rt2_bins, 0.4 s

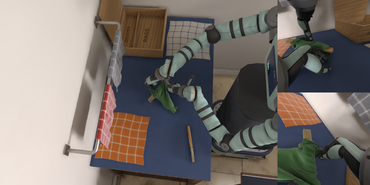R 634 -2 65, -1 0 -100, 98 17 -1, 0, tips 9 38 105, 18 35 103, 5 49 109. L 525 -41 21, 8 -59 -80, -99 -14 0, 22, tips 13 -23 104, 17 -57 104, 3 -56 105. Base. Camera 519 560 1364, 13 -37 -92, -99 -12 -9

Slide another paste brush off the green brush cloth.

0 128 128 128 128 128 128 255 128 128 128 128 128 128 128 128 128 128 128 128 128 128 128 184 128 128 128 128 129 129 128 128 128 128 128 128
